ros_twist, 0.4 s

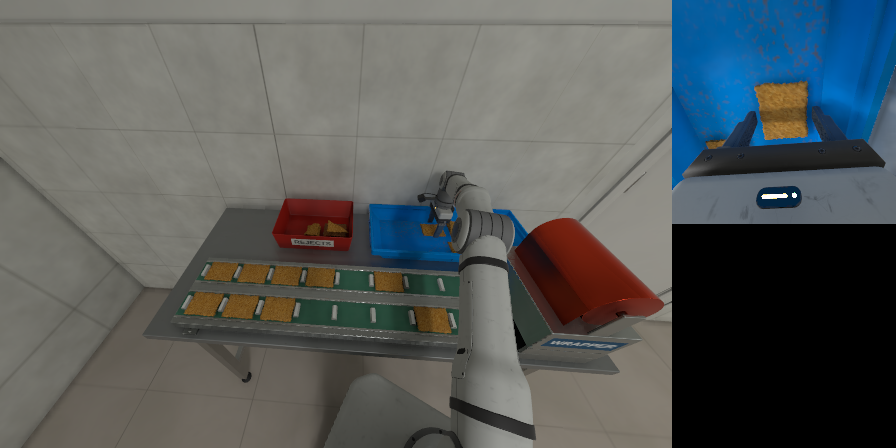R 784 165 25, -1 0 -100, 89 46 -1, 79. Base. Head 29 44. Camera -4 191 686, 63 36 -69, 49 -87 0

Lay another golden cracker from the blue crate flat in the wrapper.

twist: {linear: {x: -0.001, y: -0.001, z: -0.008}, angular: {x: 0.00, y: 0.00, z: 0.00}}
gripper: {position: 0.075}
cmd_vel: {linear: {x: 0.000, y: 0.000}, angular: {z: 0.000}}
head: {pan: 0.00, tilt: 0.00}
